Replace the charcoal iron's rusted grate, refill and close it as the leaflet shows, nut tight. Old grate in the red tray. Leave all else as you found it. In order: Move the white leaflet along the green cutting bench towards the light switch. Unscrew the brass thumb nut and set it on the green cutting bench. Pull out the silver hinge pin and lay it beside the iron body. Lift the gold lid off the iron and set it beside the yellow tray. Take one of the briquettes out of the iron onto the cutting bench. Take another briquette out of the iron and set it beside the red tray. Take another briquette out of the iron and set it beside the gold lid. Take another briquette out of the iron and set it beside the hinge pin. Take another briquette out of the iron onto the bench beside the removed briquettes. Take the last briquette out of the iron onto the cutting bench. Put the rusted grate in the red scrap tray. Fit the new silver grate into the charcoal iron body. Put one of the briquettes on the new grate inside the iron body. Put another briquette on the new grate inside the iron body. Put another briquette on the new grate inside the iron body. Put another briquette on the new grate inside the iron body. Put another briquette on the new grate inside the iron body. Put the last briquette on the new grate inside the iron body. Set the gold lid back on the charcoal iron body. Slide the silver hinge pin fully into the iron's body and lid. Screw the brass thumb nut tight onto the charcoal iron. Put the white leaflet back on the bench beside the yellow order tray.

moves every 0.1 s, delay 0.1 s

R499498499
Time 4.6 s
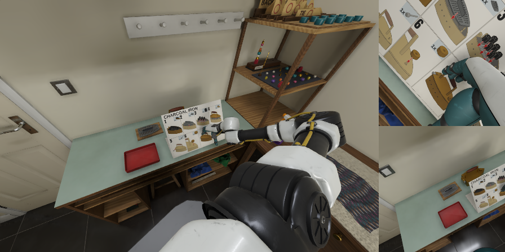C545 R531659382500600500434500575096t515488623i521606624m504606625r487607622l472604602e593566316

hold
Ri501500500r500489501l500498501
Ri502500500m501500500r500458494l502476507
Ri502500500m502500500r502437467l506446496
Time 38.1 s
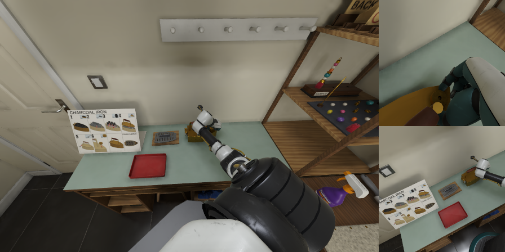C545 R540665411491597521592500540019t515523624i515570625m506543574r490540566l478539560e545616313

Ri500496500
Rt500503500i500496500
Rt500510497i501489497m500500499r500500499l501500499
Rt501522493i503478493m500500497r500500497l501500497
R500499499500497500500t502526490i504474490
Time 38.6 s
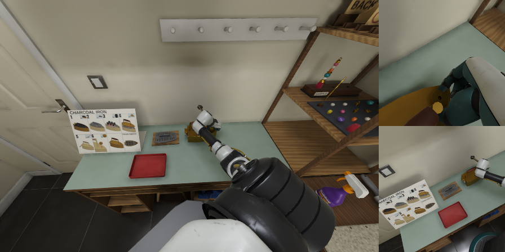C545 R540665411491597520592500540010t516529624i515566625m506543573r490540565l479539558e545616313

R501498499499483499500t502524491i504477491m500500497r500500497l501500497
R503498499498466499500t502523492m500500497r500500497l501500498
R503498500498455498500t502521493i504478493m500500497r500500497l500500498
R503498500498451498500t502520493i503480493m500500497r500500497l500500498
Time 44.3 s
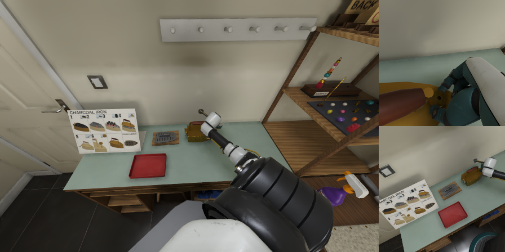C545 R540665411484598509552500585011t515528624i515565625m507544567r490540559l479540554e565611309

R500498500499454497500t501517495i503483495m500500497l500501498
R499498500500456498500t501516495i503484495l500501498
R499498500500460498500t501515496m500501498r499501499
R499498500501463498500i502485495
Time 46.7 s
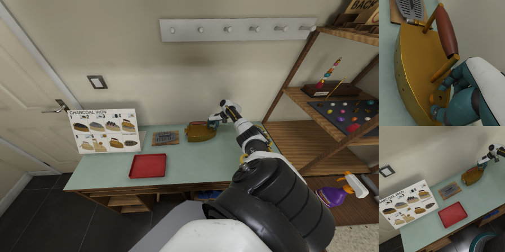C545 R539665411496600494413499549012t514529624i516565625m507545563r490543556l478542551e560595328

R500498498500504500500t500502500i500498500
R501499498499516500500t500498500i500502500
R501499498498529501500t500497500i500504500
R501499497498536501500
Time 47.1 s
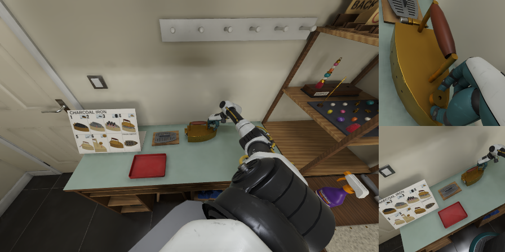C545 R540666411495600493423501564015t514527624i516568626m507545563r490543556l478542551e566597323

R500497498499536502500
R499497498499536502500t501498500m500499504r500498503l500499503
R498497498499536503500
R499498498499536503500r500500502
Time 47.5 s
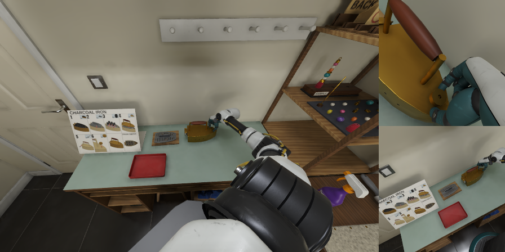C545 R540665411490599495461501592018t514524624i516570626m507544566r490541558l478541553e574599315

R500498498500536503500r500500501
R500498498500537502500
R499499498500541503500m500500504r500499503l500500502
R499499498500546503500m500500505r500499505
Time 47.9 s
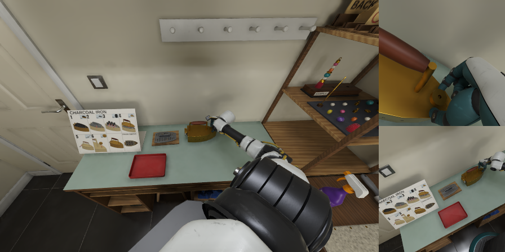C545 R540665411485599501508501600018t515524624i516570626m507544568r490541560l478541554e573605310

R499499498501550503500m500500505
R499498498502553503500i499500500r500500502l501500502
R499498498502556502500r500500501
R498498498503557502500m499500501r500500501
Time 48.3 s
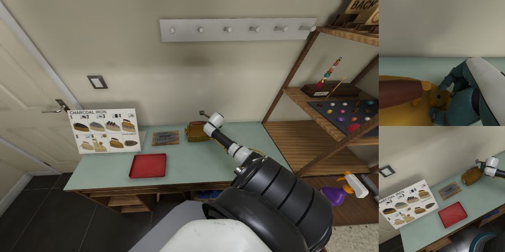C545 R540665411485598514569501572018t515524624i515570626m507544572r490540564l478541557e559614309

R497498498502544501500m499500502r500500502l500500501
R498499498501524500500
Rm500500501l500499501
R500499498500501500500
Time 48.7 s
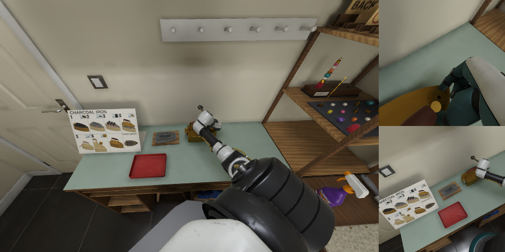C545 R540665410491598520592500540018t515524624i515570626m506543574r490540566l478540558e547616312

hold
Rl501499501
hold
hold
R500498500
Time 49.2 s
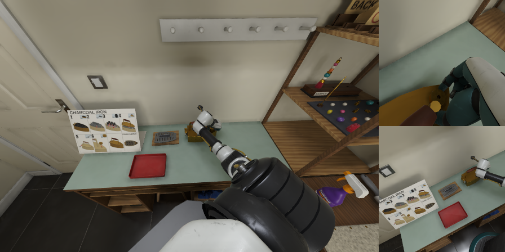C545 R540665410491597520592500540018t515524624i515570626m506543574r490540566l479539559e546616312

hold
R500498501
hold
hold
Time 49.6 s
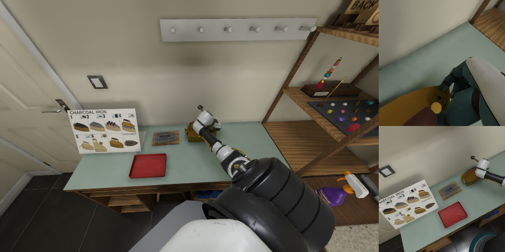C545 R540665411491597520592500540018t515524624i515570626m506543574r490540566l479539559e546616313

hold
R500498498t500504500i500494500
hold
Rt500504500
Rt501500500
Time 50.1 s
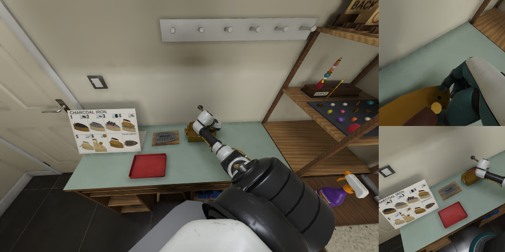C545 R540665411491597520592500540014t515526624i515567626m506543574r490540566l479539559e546616313

Rt501510498i502488497m500500499r500500498l500500499
Rt501518495i503480493m500500497r500500497l500500497
R499498499500496500500t501519494i503479493l501500497
R500498500499481499500t501518495i503481494m500500497r500500497
R500498500498465498500t502516495i503482494m500500497r500500497l501501498
R501498501498455498500t502514496i503484495m500500497l500500498
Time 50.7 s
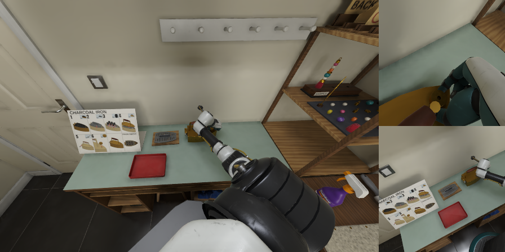C545 R540665411489598518585500553012t514528624i515565625m506543570r490540563l479539556e553616311

R500498501498452498500t501508498i501490497m500500497r500500497l500500498
R500498501498452498500t501505499i501493498m500500497l500500498
R499498501499453497500t500506499m500500497r500501498l500501498
R499498500499455497500t500508499i501490498r500501498
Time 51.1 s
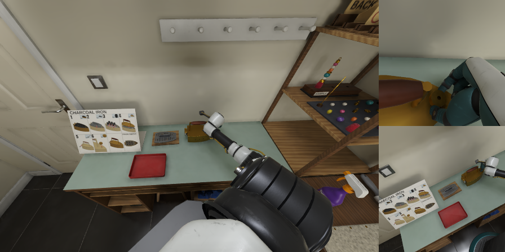C545 R540665411484599506538500592013t516527624i515565625m506544566r490540559l479539553e568609309

R498498500500456497500t500512497i502487496m500501498l500501499
R499498500500459497500i502486496m500501498r500501498l500501499
R498498500501463498500t500510497l500501499
R498499499501465498500i502487497l500501499
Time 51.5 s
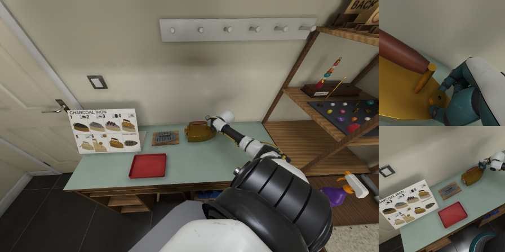C545 R540665411487599498483500599012t515528624i515565625m506545564r490541557l478541552e574601313

R498499499501465498500t500507498i502490497r499501499
R499499499501464498500t500506499i501492498
R498499499501464498500i501491498m500500501r500501500l500500501
R498499498502462498500t500508499i502490498
